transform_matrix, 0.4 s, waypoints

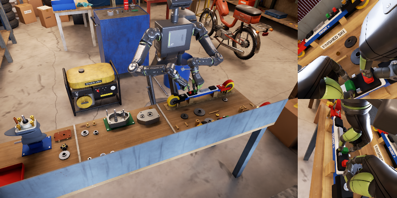R 451 -103 118, 0 0 -100, 48 88 0, 0, tips 32 78 95, 27 105 123, 5 40 64, -10 38 59, -22 37 55. L 468 9 106, 0 0 -100, -99 -12 0, 8, tips 14 -32 123, 16 -65 125, 7 -45 62, -10 -43 56, -22 -41 51. Base. Camera 1565 -801 1089, -72 28 -64, 35 94 1
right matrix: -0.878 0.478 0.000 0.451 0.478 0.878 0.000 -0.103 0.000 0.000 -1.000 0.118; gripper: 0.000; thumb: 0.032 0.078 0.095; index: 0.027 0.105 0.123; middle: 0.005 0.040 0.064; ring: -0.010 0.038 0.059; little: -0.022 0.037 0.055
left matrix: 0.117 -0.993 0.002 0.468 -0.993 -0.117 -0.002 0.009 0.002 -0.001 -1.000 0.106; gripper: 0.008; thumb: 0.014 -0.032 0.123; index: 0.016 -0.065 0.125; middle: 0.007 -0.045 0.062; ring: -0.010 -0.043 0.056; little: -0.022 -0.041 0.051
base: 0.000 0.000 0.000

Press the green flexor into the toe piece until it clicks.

right matrix: -0.878 0.478 -0.001 0.450 0.478 0.878 -0.002 -0.104 0.000 -0.002 -1.000 0.106; thumb: 0.033 0.078 0.094; index: 0.029 0.108 0.122; little: -0.022 0.037 0.056
left matrix: 0.117 -0.993 -0.005 0.467 -0.993 -0.117 -0.001 0.008 0.001 0.005 -1.000 0.105; gripper: 0.000; thumb: 0.017 -0.050 0.117; index: 0.019 -0.044 0.118; little: -0.021 -0.041 0.052
base: 0.000 0.000 -0.001
